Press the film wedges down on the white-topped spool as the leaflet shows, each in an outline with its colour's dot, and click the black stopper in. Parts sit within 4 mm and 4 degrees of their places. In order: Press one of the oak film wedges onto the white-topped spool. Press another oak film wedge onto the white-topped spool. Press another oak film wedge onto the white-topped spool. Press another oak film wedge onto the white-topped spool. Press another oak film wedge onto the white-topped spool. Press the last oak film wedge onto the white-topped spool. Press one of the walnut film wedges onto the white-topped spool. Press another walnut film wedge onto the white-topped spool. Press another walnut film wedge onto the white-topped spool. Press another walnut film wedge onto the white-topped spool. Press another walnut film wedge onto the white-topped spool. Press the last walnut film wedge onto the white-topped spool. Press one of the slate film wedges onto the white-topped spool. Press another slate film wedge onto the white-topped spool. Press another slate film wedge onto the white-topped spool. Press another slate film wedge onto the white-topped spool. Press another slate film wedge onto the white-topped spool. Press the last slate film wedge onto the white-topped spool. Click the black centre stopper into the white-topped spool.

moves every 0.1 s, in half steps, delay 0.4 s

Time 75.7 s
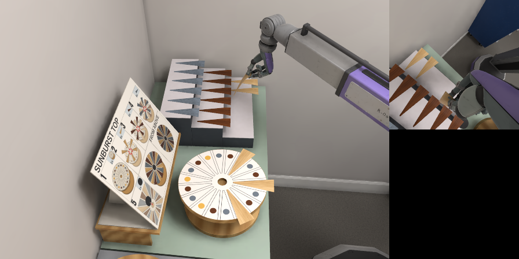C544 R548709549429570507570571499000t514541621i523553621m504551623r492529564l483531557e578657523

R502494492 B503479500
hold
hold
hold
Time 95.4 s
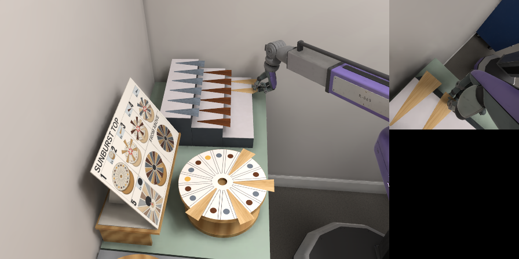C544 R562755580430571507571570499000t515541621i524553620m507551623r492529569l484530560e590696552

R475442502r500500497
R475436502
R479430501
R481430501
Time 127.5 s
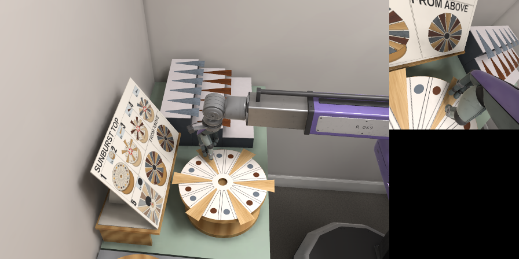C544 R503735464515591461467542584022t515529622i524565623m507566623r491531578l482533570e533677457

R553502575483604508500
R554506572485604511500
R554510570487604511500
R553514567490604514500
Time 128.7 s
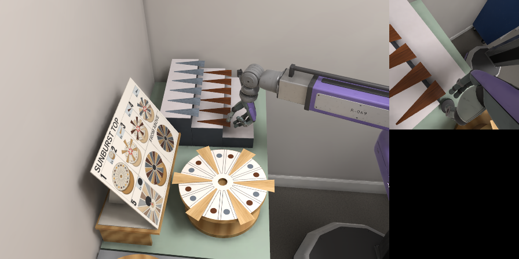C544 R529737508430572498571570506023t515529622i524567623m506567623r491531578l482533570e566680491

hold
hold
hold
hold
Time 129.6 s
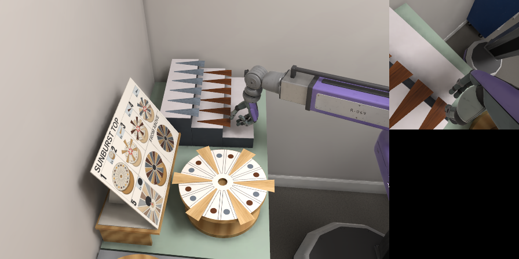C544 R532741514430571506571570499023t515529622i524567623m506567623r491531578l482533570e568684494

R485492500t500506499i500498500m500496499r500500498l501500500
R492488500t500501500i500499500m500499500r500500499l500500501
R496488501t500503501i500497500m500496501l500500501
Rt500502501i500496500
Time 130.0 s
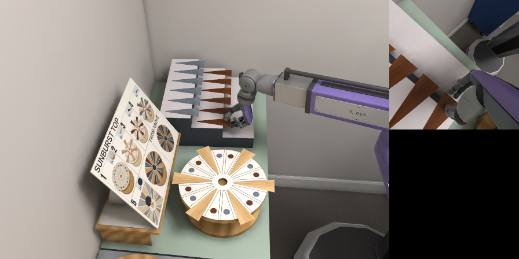C544 R526744515429570507570571499021t515530622i524566623m506565623r491531578l482533570e564687495

Rt500501500i500498500m500499500
Rt500506498i500497500m500497499r500499499l501500499
Rt500501500i500499500m500497500r499500500l500500501
Rt500504500i500496499m500495500r499500500
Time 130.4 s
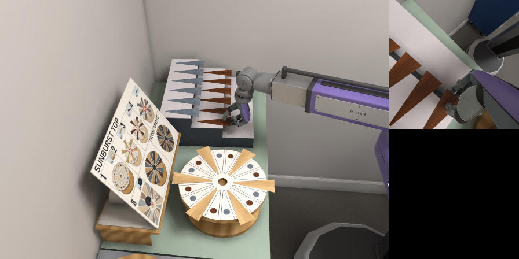C544 R524743515430571506571571499015t515533622i524564623m506562623r491531578l482532570e561686495

Ri500495499m500495500r500501500
Rt500504500i500497499m500495500r501500500
Rt500504500m500495500
Rt499504500i500498499m500497500
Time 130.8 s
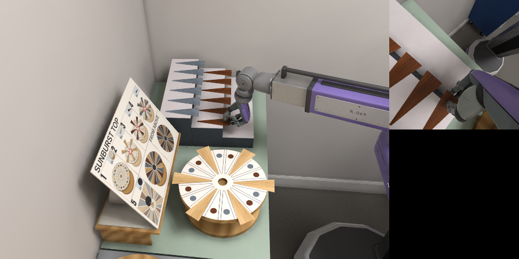C544 R524742515430571506571571499009t515536622i524561623m506558623r491531578l482532570e561685495

Rt500499500i500502501
R500498500i500503501
hold
Ri500499500
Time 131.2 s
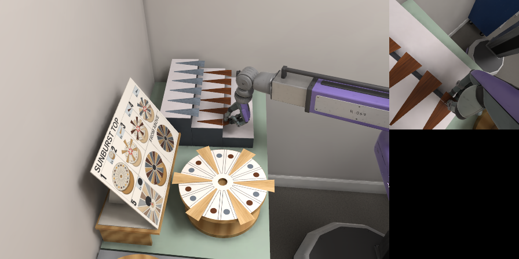C544 R524742515430571506571571499000t515539622i524557621m507553623r492532578l481532571e561685495

Ri500496499
Ri500496499
Ri500496499
Ri500497499
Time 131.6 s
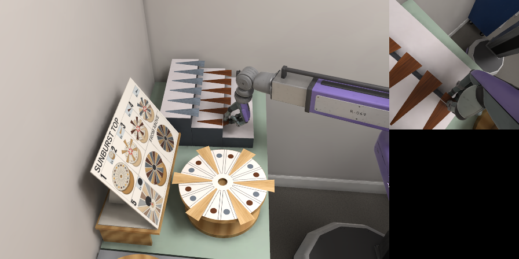C544 R524742515430571506571571499003t515538622i524559622m507552623r492531578l481532571e561685495

Rt500502499i500501500m500498499
Rt500508497i499499500m499495498r500499498l501500499
Rt501513495i499497499m499493496r500499496l502499496
Rt501515494i499494498m499491495r500499496
Rr500499496l502499496
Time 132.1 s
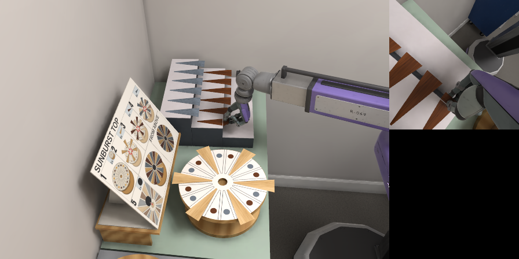C544 R524742515430571506571571499000t515538622i524554621m507552623r492531578l481532571e561685495

Rr500499496l502499496
Rr500499496l501499496
Rr500499496l501499496
Rr500499496l501500497
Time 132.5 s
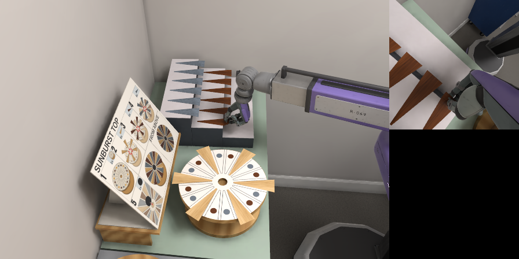C544 R524742515430571506571571499000t515541621i523553620m507551623r492531575l483531568e561685495

R500492500r500499496l501500497
R496480501r500499496
R489464501r500499496l500501498
R483452502
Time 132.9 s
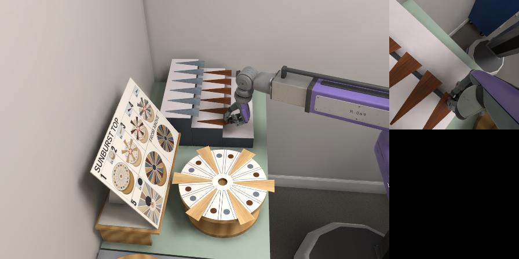C544 R524742515429571506571571499000t515541621i523553620m507551623r492529571l483530562e561685495

R479444503
R479434503t502512495m498490495r499500497l500501499
R481430501
R481432501
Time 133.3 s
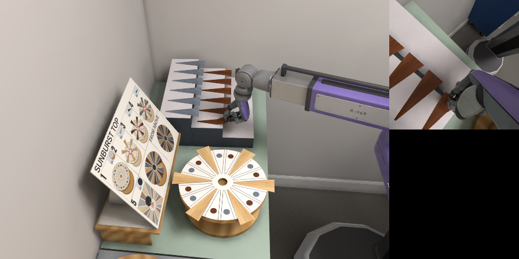C544 R523739515429571506571571499000t515541621i523553620m507551623r492528567l484530559e560682496

R487428501
R498422501
R504438501
R504466499
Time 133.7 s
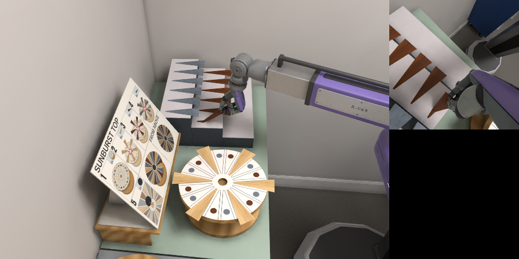C544 R518727515430571506571570499000t515541621i524553621m506551623r492528565l483531557e555672496

hold
hold
R502500500
hold
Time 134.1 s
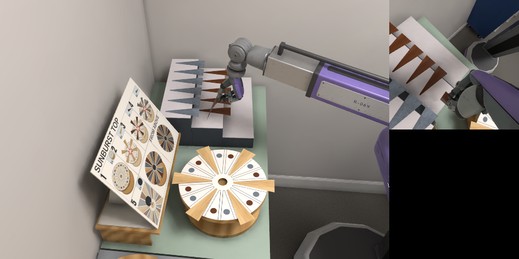C544 R517713516430571506571570499000t516541621i524553621m506551623r492528564l483531557e554661497

hold
R502478478500490498500
R503460449500474494500
R501454414501450488500
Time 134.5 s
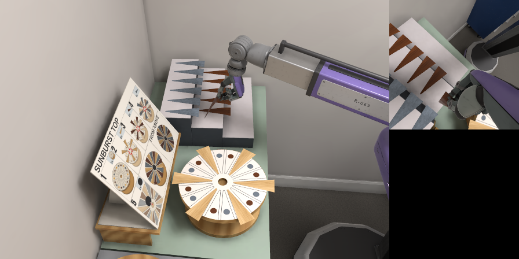C544 R517712515430571506571571499000t516541621i524553621m506551623r492528564l483531557e554660496

R500462388504428483500
R497470373507410479500t501512495i498494498m499492496r500501498
R498478370512404478500
R496486369515402481500
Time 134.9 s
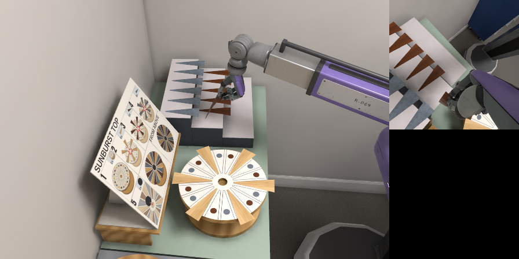C544 R517708511431572501572569504000t516541621i524553621m506551623r492528564l483531557e554657493

R497492367517404484500
R497498375518416488500
R500504388515430491500
R503516414509454496500
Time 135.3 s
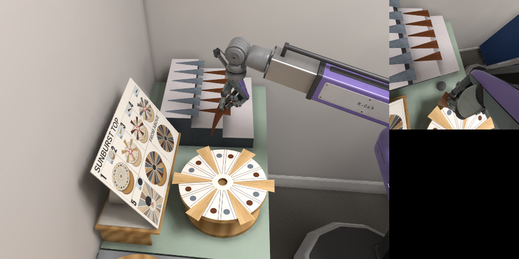C544 R517702486450581471566558548000t515541621i523553621m505551623r492528564l483531556e550651476

R506528446504474499500
R508536485
R512538519
R515536539
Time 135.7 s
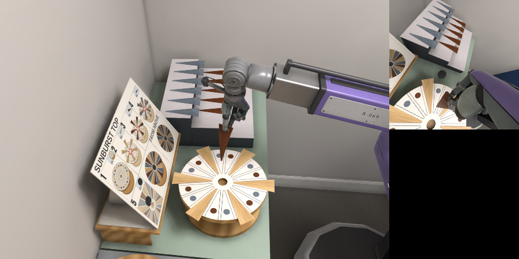C544 R518702460480589460530545584000t515541621i523553621m505551623r492528564l483531556e547650452

R515534545500500500500
R516532543
R515530539
R511524530t501511496
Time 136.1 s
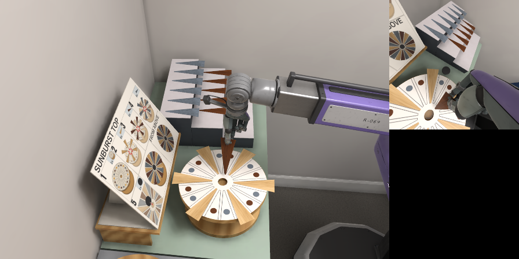C544 R519709455485590460520543588000t515541621i523553621m505551623r492528564l483531556e549656447

R508516518
R504506509
hold
R501500502
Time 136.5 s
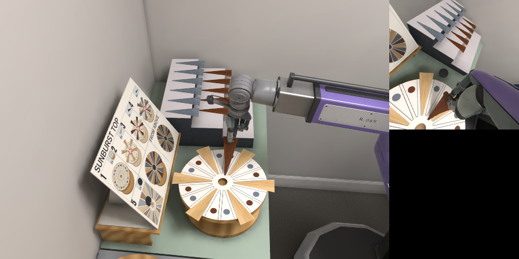C544 R522716463485590460520543588000t515541621i523553621m505551623r492528564l483531556e552662454

hold
hold
hold
R506508510501498504500
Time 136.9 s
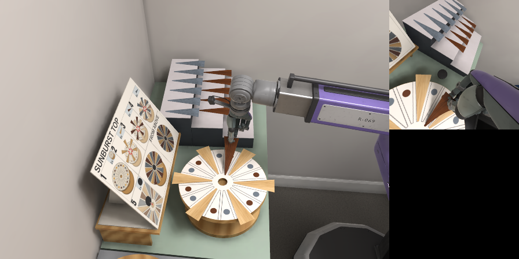C544 R523718465485590460520543588000t515541622i523553621m505551623r492528564l483531556e553664455

R512520519504496509500
R512528524
R509528521501498504500
R506528518
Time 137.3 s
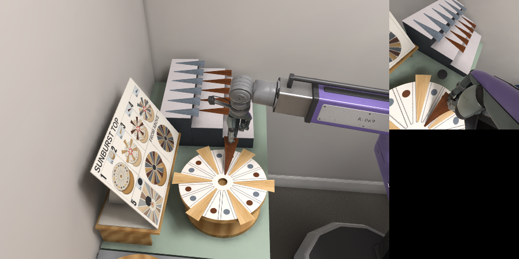C544 R523719466485590460520543588000t515541622i523553621m505551623r492528564l483531556e553664456

R507532514
R505534512
R504534509
R504536509
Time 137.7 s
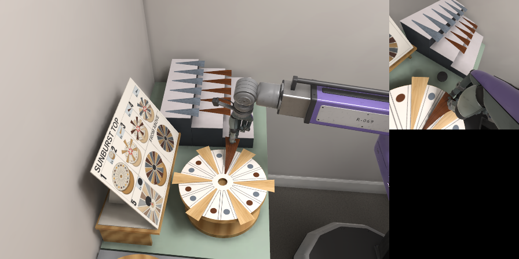C544 R524724469482590461517542589000t515541622i523553621m505551623r492528564l483531556e557668458

R505534512t500508497i499495498m500494497
R504522509t500503499i500499500m500498499r500500499
Rt500500499i500501500m500501500r499500500
Rt500499500r499500500
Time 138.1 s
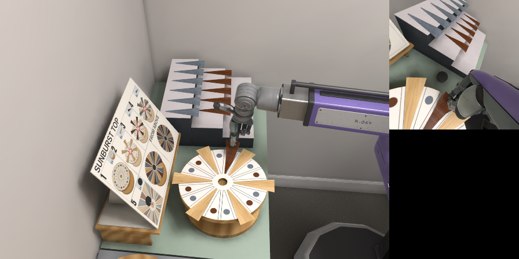C544 R525730472482590461516542589000t515541622i523553621m505551623r492528564l483531556e557674460

Ri500501500m500501500r500500499
Rt500499500i500501500m500501500r500500499
Rt500497500i500503501m500504500r500500501l500500501
Rt500493500i500507502m500511500r500500503l500499504
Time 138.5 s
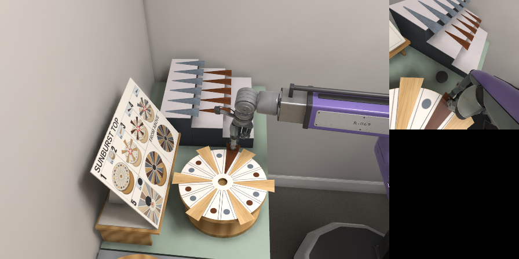C544 R525735473482590461516542589000t515540622i523554621m505551623r492528564l483531556e558678461

Rt500490500i500510501m500516499r500501506l500500508
Rt500493500i501509501m501516499l500500505
Rm501505500r499502508l500501508
Ri501501500m501499501l500501505
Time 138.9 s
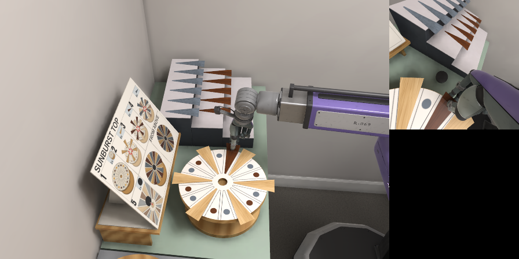C544 R525735473482590461516542589001t515538622i523556621m505553623r492528564l483531557e558678461

R502502500r500502504l500502504
R503516503m500498500r500501503l500501502
R503528505l500501502
R503524505l500500503
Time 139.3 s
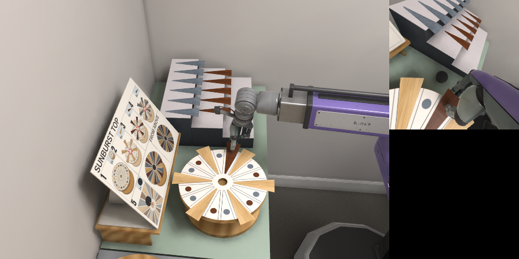C544 R525735473482590461516542589024t514529622i524566623m506569622r492529572l482531564e558678461

R503508505500502500500
R506496518499504496500
R507486529499506489500
R506462526497504487500
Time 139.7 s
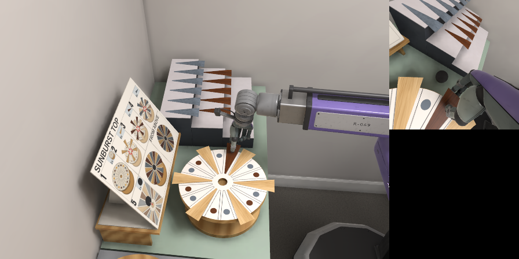C544 R526738474482590461516542589022t514529622i524566623m506566623r491531578l482532568e558681461

R503440513497502487500
R499438498
R496448484499500496500
R488468458
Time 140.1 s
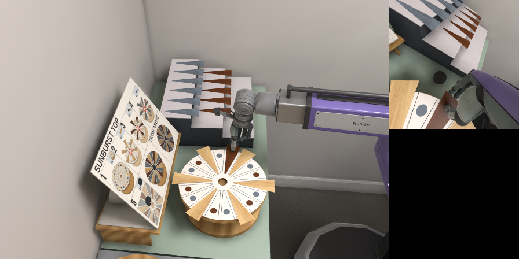C544 R526739477484590460520542588023t515528622i524566623m506566623r491531578l482532570e557680464

R481486435
R473504413500506500500
R469516403500510500500
R467526405
